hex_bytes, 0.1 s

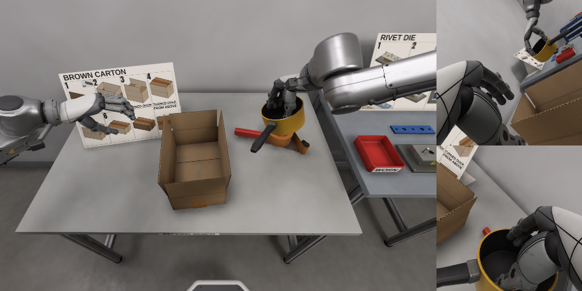R 180 439 462, -2 99 -12, -28 11 95, 64, tips 13 20 137, 24 102 137, 7 98 136, -10 99 133. L -282 457 439, 52 82 24, -74 57 -35, 59, tips 12 -13 134, 24 -88 135, 7 -89 135, -12 -89 132. Base. Head 0 52. Camera 1509, 0 79 62, 100 0 0

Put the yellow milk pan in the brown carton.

8DB8637FC80E81176114E80080080080780C8008008008008008008008008008008008008006E4800800800800800800800800800800800800800800800800800
